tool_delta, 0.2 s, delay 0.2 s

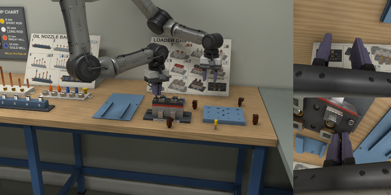R 41 468 1297, 0 100 0, -92 0 -39, 5. L 295 449 1433, 0 100 0, -95 0 32, 38. Base. Camera 573, 0 36 93, 100 0 0

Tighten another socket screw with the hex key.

R500500486500500486495 L500500500 B500500500
